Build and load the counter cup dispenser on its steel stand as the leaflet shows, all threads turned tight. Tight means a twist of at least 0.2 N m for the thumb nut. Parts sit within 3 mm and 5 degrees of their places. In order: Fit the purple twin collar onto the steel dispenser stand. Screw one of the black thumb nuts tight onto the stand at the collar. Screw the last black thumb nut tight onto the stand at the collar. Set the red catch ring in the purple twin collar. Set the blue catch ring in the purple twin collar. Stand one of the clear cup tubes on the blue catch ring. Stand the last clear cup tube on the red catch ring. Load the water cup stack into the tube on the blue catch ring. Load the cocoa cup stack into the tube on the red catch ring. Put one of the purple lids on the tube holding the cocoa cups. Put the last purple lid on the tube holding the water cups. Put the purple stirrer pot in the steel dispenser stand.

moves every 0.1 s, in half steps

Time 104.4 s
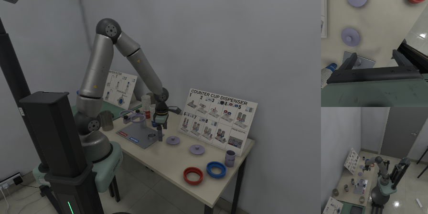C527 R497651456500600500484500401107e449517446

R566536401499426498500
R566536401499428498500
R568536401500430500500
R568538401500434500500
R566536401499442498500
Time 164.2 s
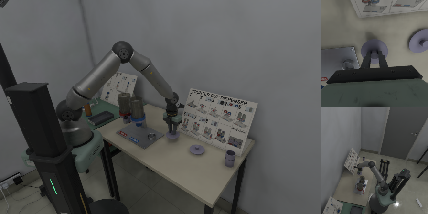C527 R509664487500600500574500433022e453540467

R486404552
R479400562
R471402565
R464404563e445458504
R455406561
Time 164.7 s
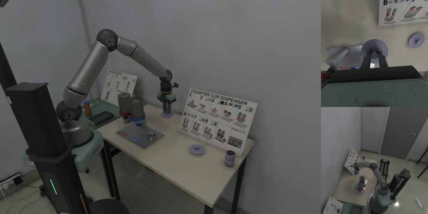C527 R502637504500600500574500433022e438526470

R446408556
R439410555
R432414549
R422418542
R416420537
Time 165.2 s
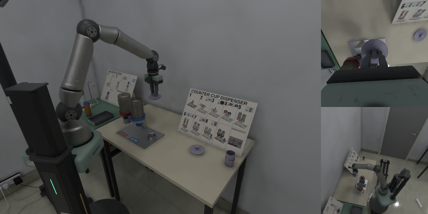C527 R482612517500600500574500433022e419516469

R410426528
R402434521
R394442513
R391452504
R387472495
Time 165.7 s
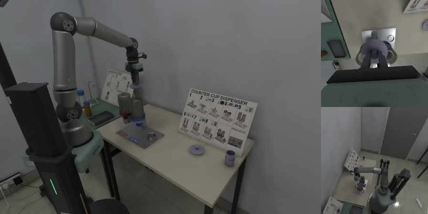C527 R453596521500600501574500433022e397508459

R389494490
R415524489
R446546491501498502500
R473546494
R489532496
